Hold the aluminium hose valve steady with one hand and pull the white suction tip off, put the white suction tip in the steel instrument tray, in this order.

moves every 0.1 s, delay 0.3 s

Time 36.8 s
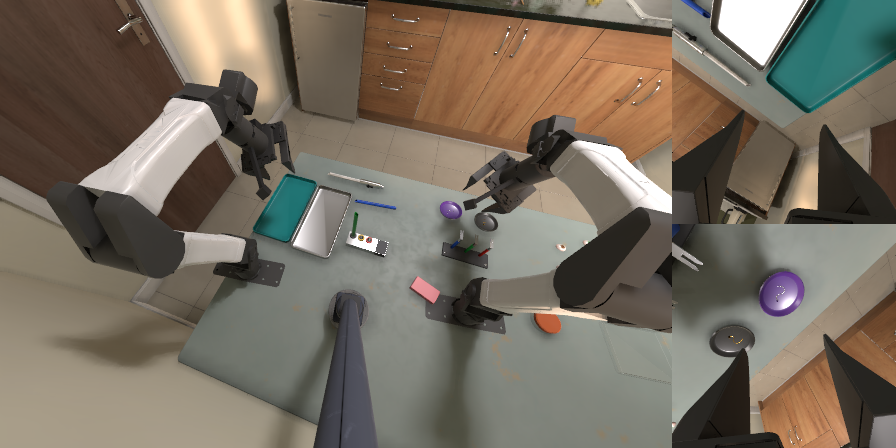C561 R600627344506592540437473573075 L464616355527590534405531493075

hold
R494502503501494500500 L506503503501505500500
R483506509503486499495 L514509507503513499494
R471509516506475498500 L526511515507524498500
R461510521508466497497 L535510522510532497496
R456507525510461496500 L539509526512536497500
R454502529512459496497 L540508528512537497496
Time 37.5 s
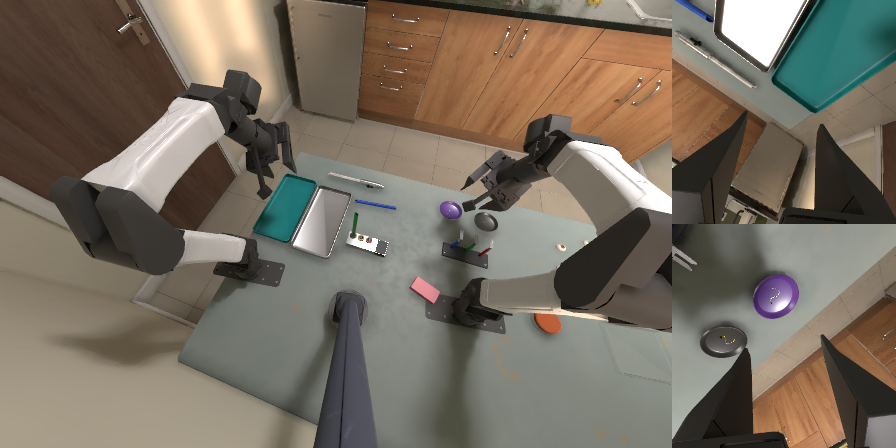C561 R596627346503590543429471565070 L467617357531589534405532503069

R453500529512459496500 L540507529513537496500
R452499529512459496497 L541506529513538496497
R451499530513459495500 L541509528513538496500
R450500530513458495497 L543512527513538496496
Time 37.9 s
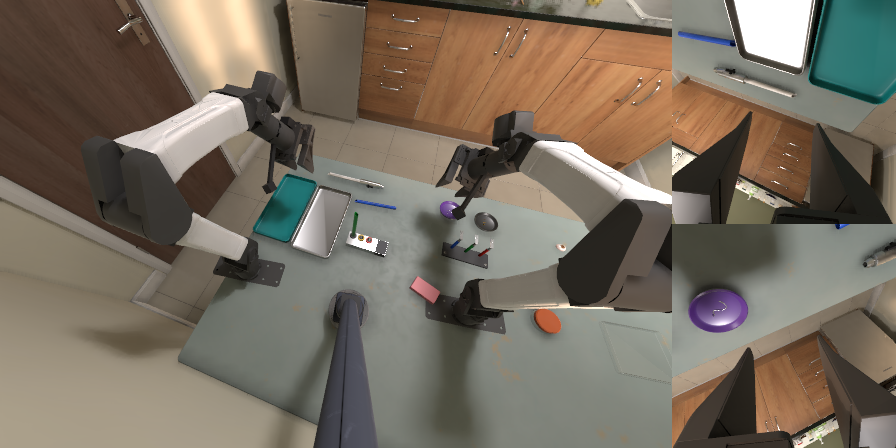C561 R580629355484584552407470519064 L480622365548584527418531548061

R451503529513458496500 L542516524512538496500
R452507528512458496497 L539519521511538496496
R453513525511458496500 L537523519511538496500
R454519521510458496500 L536527516511538497497
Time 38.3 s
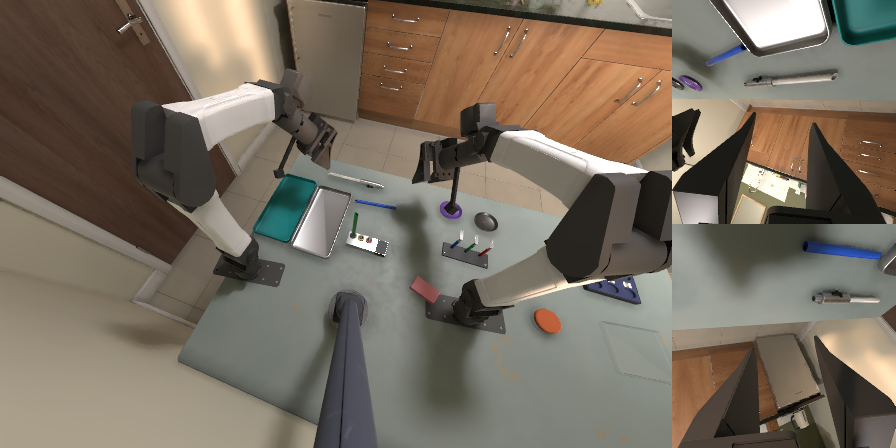C561 R563630364462578549409477465058 L494626375561578513452523585054

R460523516509461496500 L532529512510535497500
R468525512507466497497 L527530507508531497500
R476524508506473498500 L519527503506525497500
R484522504504479499500 L514522501505519498500
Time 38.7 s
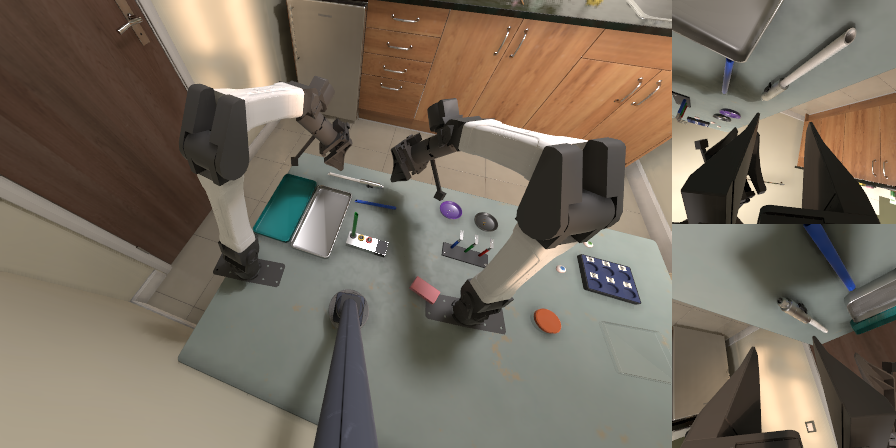C561 R548634372445575537434488426055 L505633381565576496493512599047

R490516500503486499500 L509514499503513499500
L506507499501507499500
hold
R496502500
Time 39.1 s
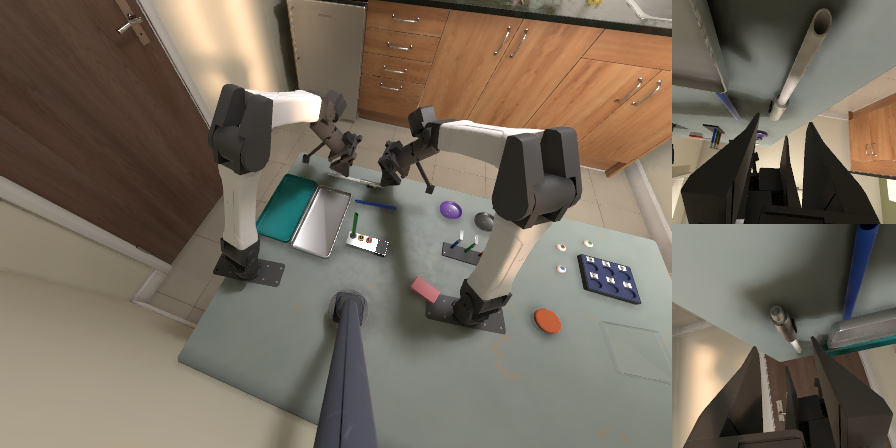C561 R539644375437575521467499406052 L512643383563575481528501596047

R496502500499498501495 L503502499499501499494
R495506501500499500500 L505505500
R493511503500500499491 L508510501499500500493
R491516503501500498500 L509514502498499501500
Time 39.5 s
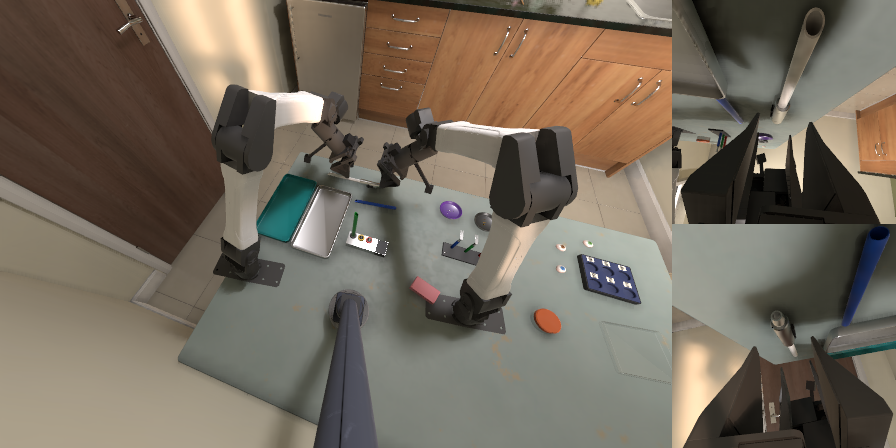C561 R539645375437575520470500405052 L513644383563575480530500595045

R492522501500500498497 L509517501498499502496
R494523500500500498500 L506519499498500502500
R496521499 L503520497498500502500
R498518498 L501518496498500502500
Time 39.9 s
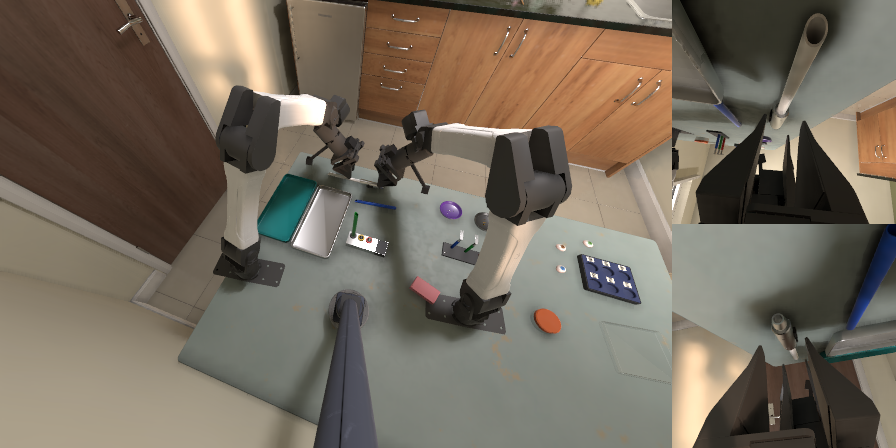C561 R537647376438575521470502405038 L514647383562575478530503595030

R499515497 L500516496
L500514496
R500509498499500499497 L500511496498500502497
R500508498499500499497 L500509496498500502497
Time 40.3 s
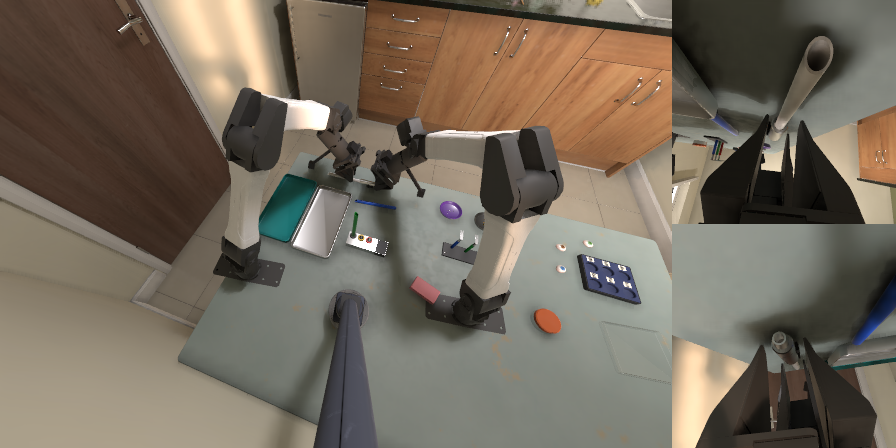C561 R535652377438576521470503404038 L515652383561576478530504595030

R500508497499500499465 L499508497498500502473
hold
hold
hold
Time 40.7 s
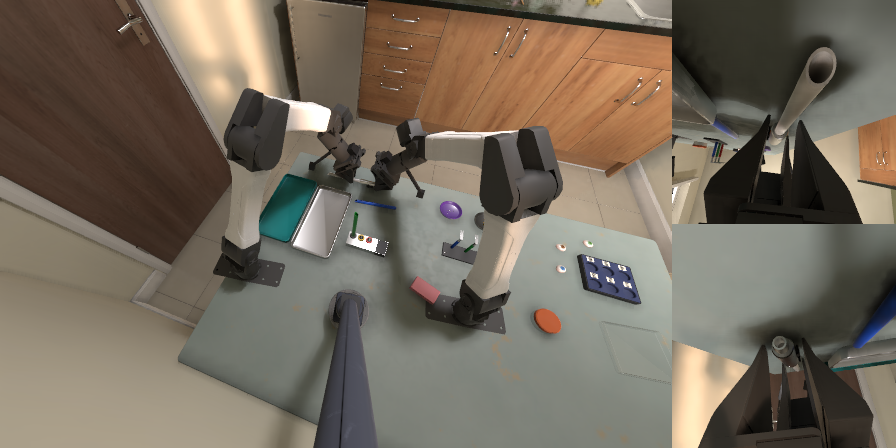C561 R535652377438576521471503404035 L516653383561576477530505595027

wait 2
R516524483490503492500 L486506503501497506500
R532539467482505485500 L473505509504495510500
R546554447474507478500 L462507511508493514500
R562567430465509471500 L450508513513491517500
R574574415459510466500 L442509516518489519500
R583579402454510462500 L436510518520487520500
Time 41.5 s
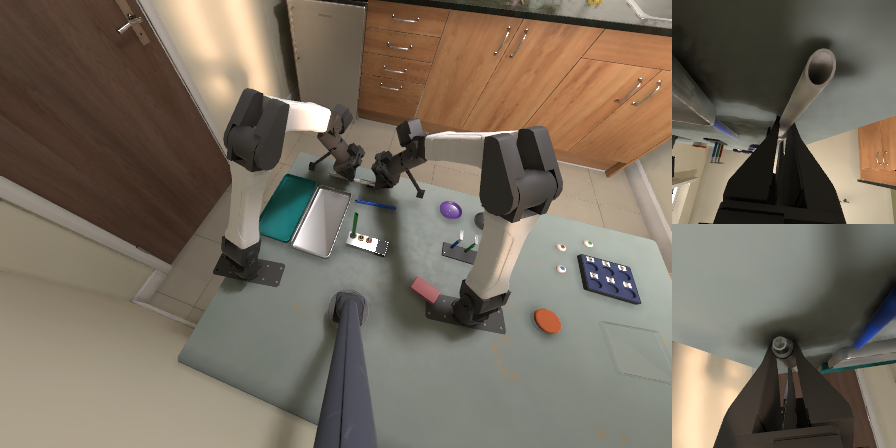C561 R536653376439576521470502405019 L515653383561576479529504596009

R587581397452510460500 L434510518520486520500
R587579398452510460500 L444508514518487516500
R579575405456509462500 L462497506514492513500
R568570417461508467500 L473486501508494510500
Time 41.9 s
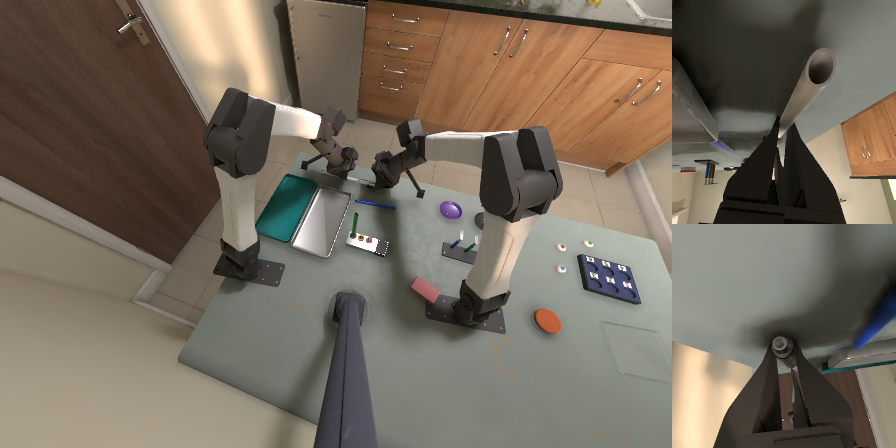C561 R538654375440578520469501405019 L505654387555583500523485596010

R548555441472506476500 L489472498500498505500
R529541462482504484500 L502463495495501500500
R525540465483504486500 L506467499496501499500
R525540465 L505477502
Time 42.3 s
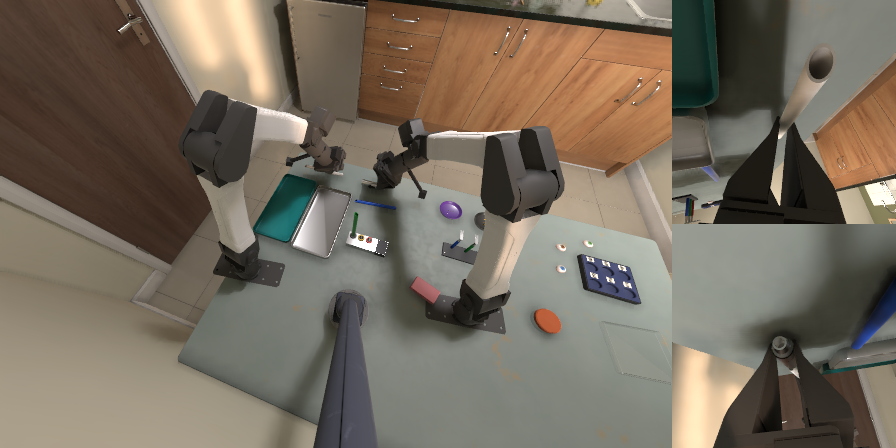C561 R538654375440578520469500405019 L495651390546587517517472595009

R526541464483504485500
hold
hold
R520531473487503489500 L501488494500492497500
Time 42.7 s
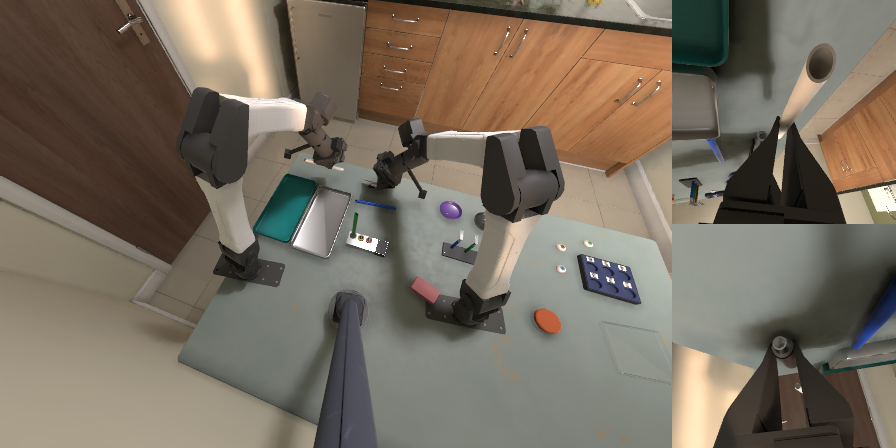C561 R538653376440577520469501405019 L496644388545588511519478596009

R513521482491502492500 L501485484499484495500
R507512490495501496500 L501484469498475493500
R502504497499501499517 L501488456497470492500
R501502499499500499500 L500493449496466491500
R501500499499500499508 L498497448495465490500
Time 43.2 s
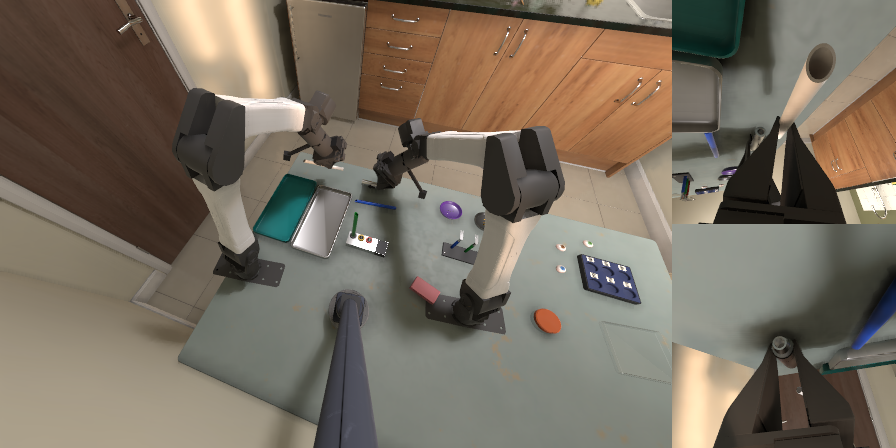C561 R537653376439577521469502405019 L496641386547587515509479597009

R502491499 L497502448495465490500
R503480500500501499504 L496506448495465490500
R504466500 L497510453496469492500
R507454500502500500513 L497513461497473493500
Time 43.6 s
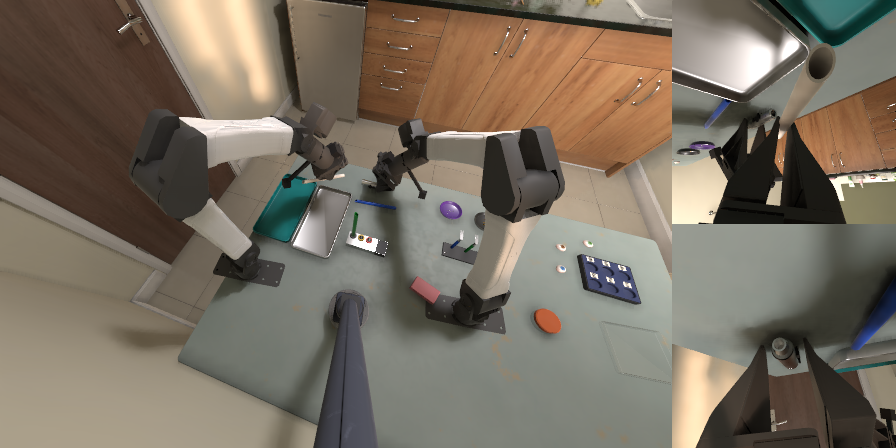C561 R537653376439576521469501405038 L496638369547583530467485593009

R510447500 L498515473498478494500
R513448500503500500520 L498514483498484495500
R513455499 L500509492499491497500
R511463498 L500504496
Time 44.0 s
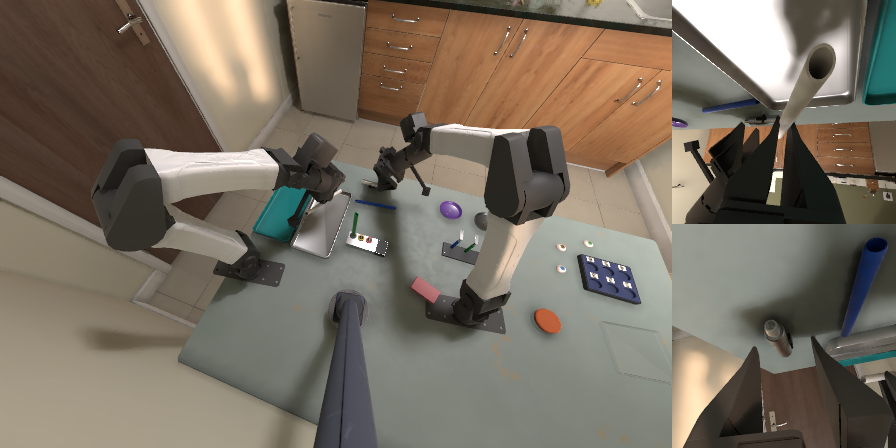C561 R539645374440578519469499405055 L496641352541580543431496572009

R509472497
R507477498
R504482499
hold
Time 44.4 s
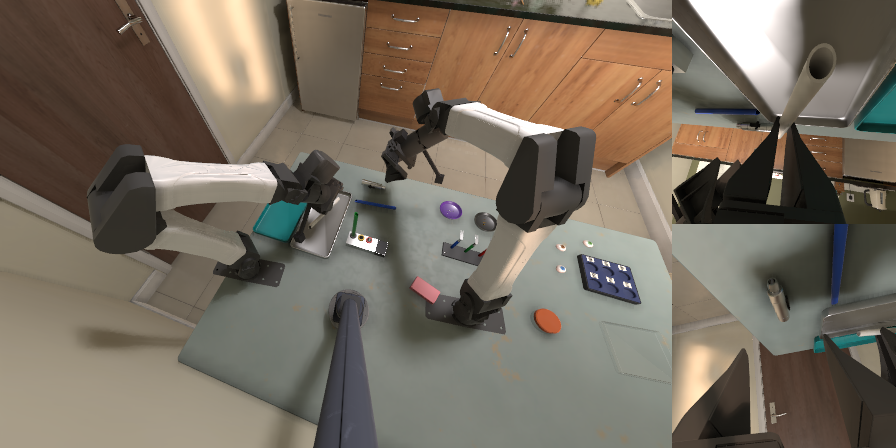C561 R543631374441578520469500405075 L495645347538579547422501562009

hold
hold
L498509500499500500500
L496517500498500501500
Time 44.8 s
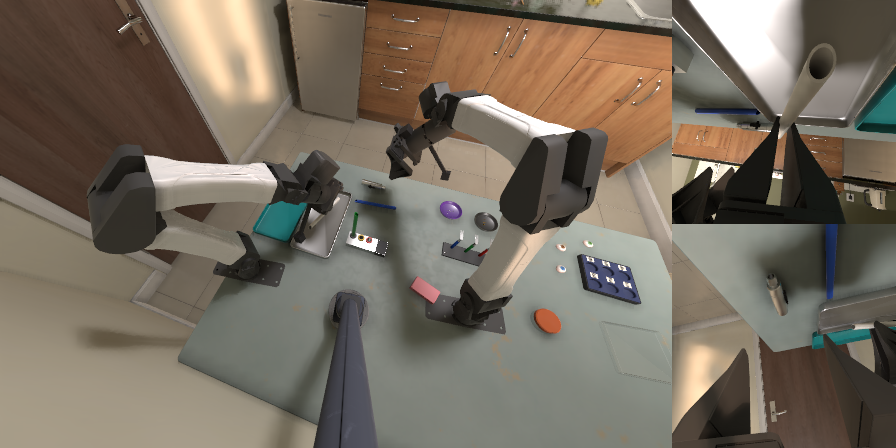C561 R545628373441578519469500405075 L495645347538579547422501562009

L496522500
L496521501498500501500
L497518501
L498514500
L498511500500501501500
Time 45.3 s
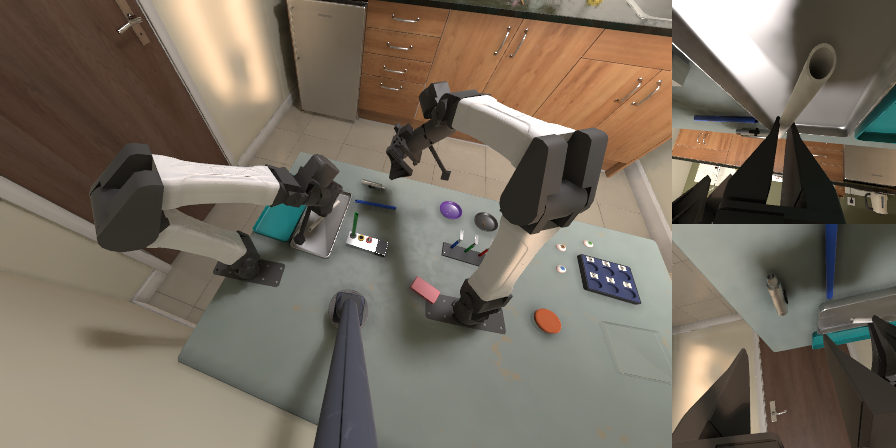C561 R545628373441578519469500405075 L495649347538580546422501562009

L498508500500501501512
hold
hold
hold
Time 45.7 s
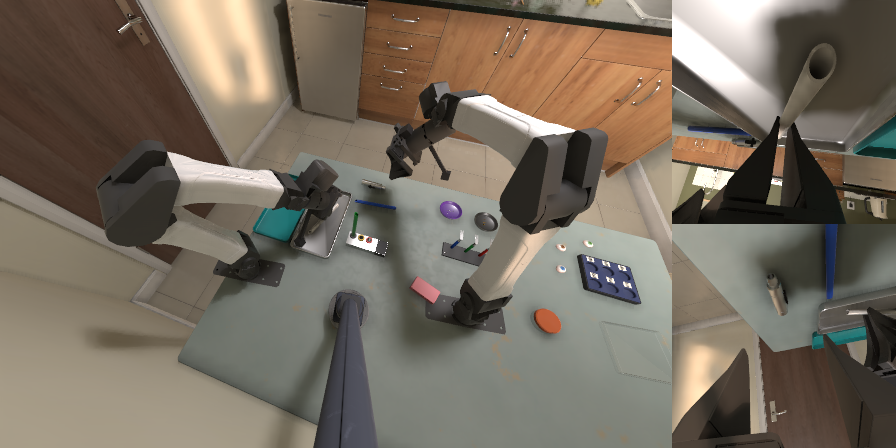C561 R545628373441578519469500405075 L494653348537581545421502562009

hold
hold
hold
hold
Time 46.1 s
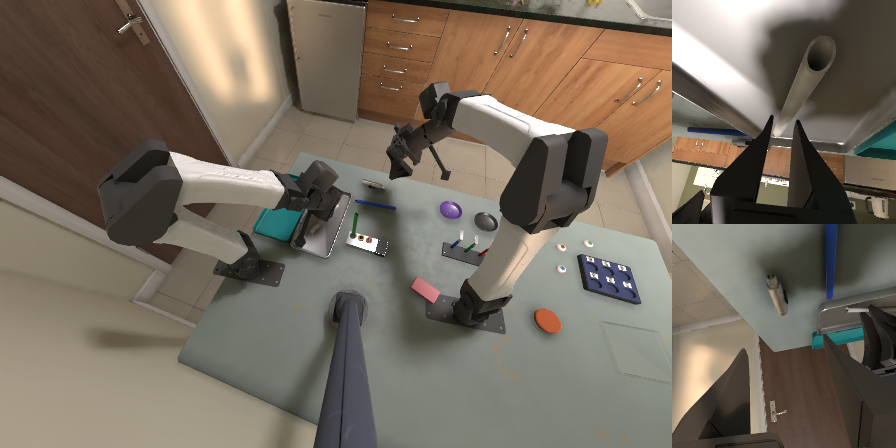C561 R545628373441578519469500405075 L494654348537581546422501562021

L499491500500500500500
L500477500500500499505
L500463499
L501453498502499498531
L498449496
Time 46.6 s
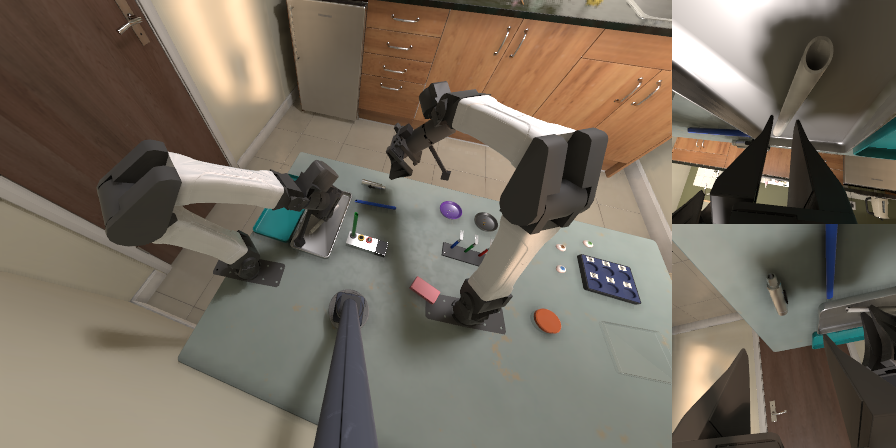C561 R545628373441578519469500405075 L494654348537581545422501562021

L495451493501499499526
L493459491
L493466490
L494475491
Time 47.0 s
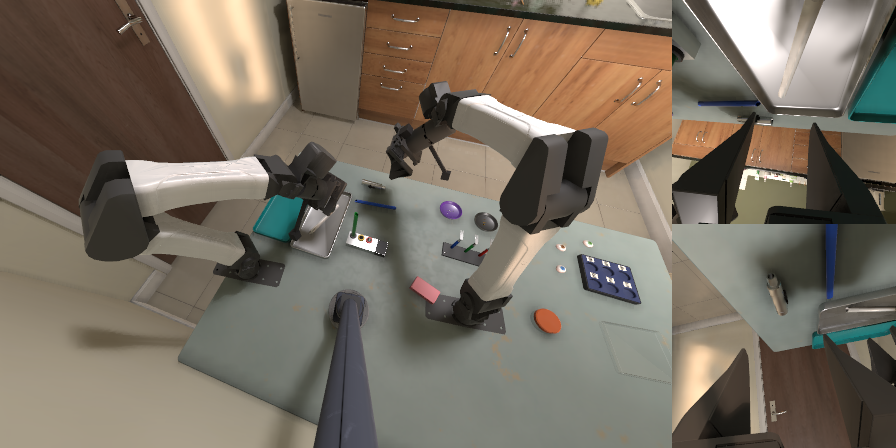C561 R545628373441578519469500405075 L493638346537580546421501562065

L496481493
L498488497
hold
L500494500
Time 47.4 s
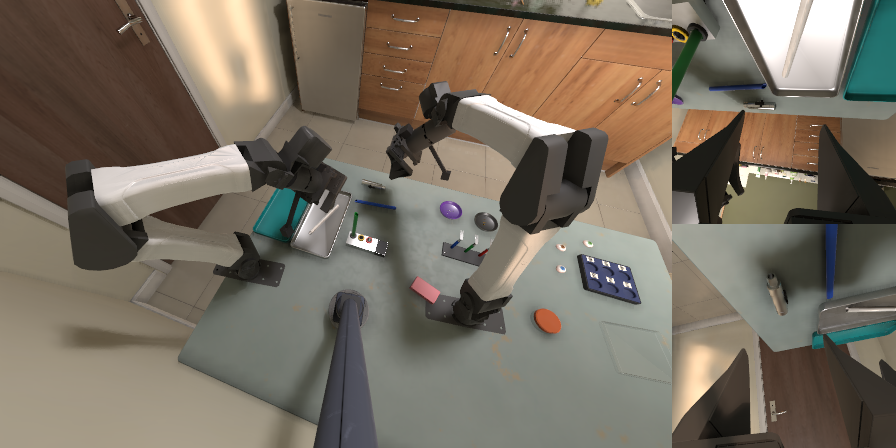C561 R545628373441578519469500405075 L490628343537581545421501562074

hold
hold
hold
hold
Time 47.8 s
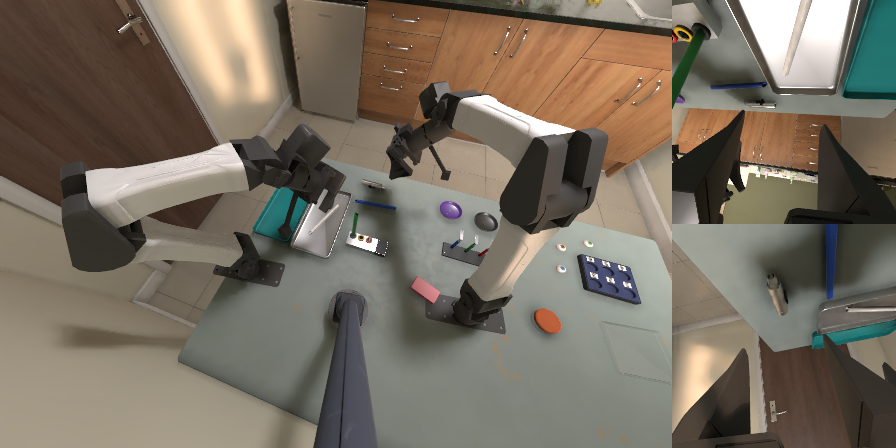C561 R545628373441578519469500405075 L490626342537581545421501562074

hold
hold
hold
hold
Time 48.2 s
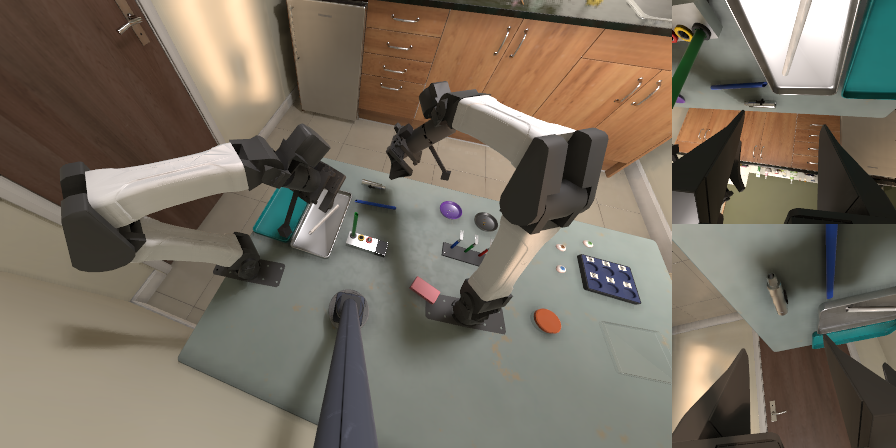C561 R545628373441578519469500405075 L490626342537581545421501562074

hold
